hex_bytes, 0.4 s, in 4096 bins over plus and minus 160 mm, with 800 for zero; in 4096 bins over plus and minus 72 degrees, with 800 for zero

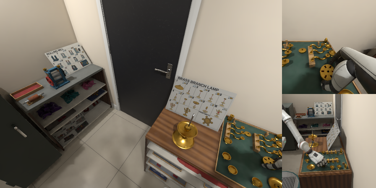R 764 784 268, -11 94 32, 95 0 32, 43, tips 22 22 177, 22 110 178, 9 62 103, -14 57 92, -30 56 83. Base. Camera 1591, 0 66 75, 100 0 0

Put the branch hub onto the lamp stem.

8777D36D3800800800CDF80885C7F280B7917F28008007C48028047C280C8107CD800800800
